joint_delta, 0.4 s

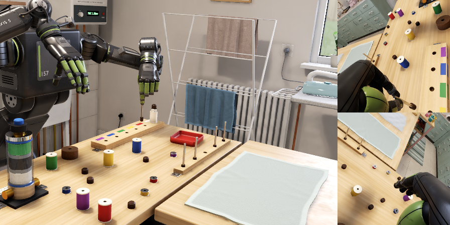R joints 94 62 -62 127 77 -98 61, 417 -231 241, 0 0 -100, 100 0 0, 96, tips 15 -12 123, 21 106 124, 4 106 125, -13 107 122, -28 104 102. L joints 64 52 -51 122 79 -73 11, 425 121 136, 3 -6 -100, -60 80 -7, 0, tips 15 -39 125, 16 -55 126, 6 -44 67, -10 -41 59, -22 -40 53. Torso joints 391. Base. Camera 1218 -1018 476, -49 83 -26, 85 53 6

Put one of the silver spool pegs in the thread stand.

R500499500499500500500500 L478534494533536531445500t501493498i501506498m500500500r500500500l501500501 B500500500
